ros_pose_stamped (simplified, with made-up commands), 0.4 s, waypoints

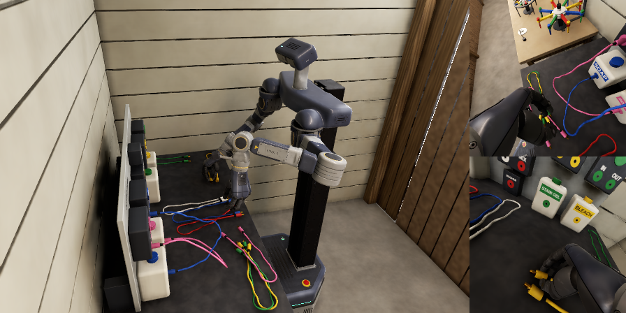R 413 -147 16, 7 18 -98, 99 -12 5, 9, tips 15 33 124, 24 57 126, 6 57 125, -9 40 64, -21 39 57. L 444 364 257, 29 -36 -89, 12 -90 41, 24, tips 15 -27 124, 24 -66 125, 6 -66 125, -10 -40 66, -21 -39 59. Base. Camera 672 1299 1014, -22 -83 -51, -97 25 2
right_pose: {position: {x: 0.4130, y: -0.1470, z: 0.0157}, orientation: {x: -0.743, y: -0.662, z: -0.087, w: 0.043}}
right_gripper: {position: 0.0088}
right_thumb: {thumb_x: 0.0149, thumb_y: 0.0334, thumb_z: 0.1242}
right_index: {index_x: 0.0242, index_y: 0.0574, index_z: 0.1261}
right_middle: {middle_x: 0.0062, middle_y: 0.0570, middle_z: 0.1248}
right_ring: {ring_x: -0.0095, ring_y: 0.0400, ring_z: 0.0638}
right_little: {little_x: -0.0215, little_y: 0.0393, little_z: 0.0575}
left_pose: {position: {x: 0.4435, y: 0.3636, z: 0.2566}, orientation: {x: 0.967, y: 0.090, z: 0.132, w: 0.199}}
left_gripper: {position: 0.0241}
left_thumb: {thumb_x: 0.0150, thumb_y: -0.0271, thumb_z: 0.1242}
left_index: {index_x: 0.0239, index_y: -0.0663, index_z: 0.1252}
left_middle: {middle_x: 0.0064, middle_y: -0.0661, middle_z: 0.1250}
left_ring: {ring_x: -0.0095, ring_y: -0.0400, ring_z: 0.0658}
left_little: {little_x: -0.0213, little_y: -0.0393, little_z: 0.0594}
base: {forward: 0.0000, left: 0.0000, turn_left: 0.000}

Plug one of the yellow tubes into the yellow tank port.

right_pose: {position: {x: 0.4131, y: -0.1475, z: 0.0312}, orientation: {x: -0.744, y: -0.662, z: -0.086, w: 0.043}}
right_gripper: {position: 0.0000}
right_thumb: {thumb_x: 0.0172, thumb_y: 0.0553, thumb_z: 0.1163}
right_index: {index_x: 0.0211, index_y: 0.0445, index_z: 0.1212}
right_middle: {middle_x: 0.0055, middle_y: 0.0480, middle_z: 0.1208}
right_ring: {ring_x: -0.0094, ring_y: 0.0399, ring_z: 0.0592}
right_little: {little_x: -0.0206, little_y: 0.0398, little_z: 0.0547}
left_pose: {position: {x: 0.4440, y: 0.3634, z: 0.2565}, orientation: {x: 0.967, y: 0.090, z: 0.132, w: 0.199}}
left_thumb: {thumb_x: 0.0152, thumb_y: -0.0277, thumb_z: 0.1242}
left_index: {index_x: 0.0238, index_y: -0.0656, index_z: 0.1252}
left_middle: {middle_x: 0.0064, middle_y: -0.0658, middle_z: 0.1249}
left_ring: {ring_x: -0.0096, ring_y: -0.0399, ring_z: 0.0658}
left_little: {little_x: -0.0210, little_y: -0.0394, little_z: 0.0588}
base: {forward: 0.0000, left: 0.0002, turn_left: 0.000}
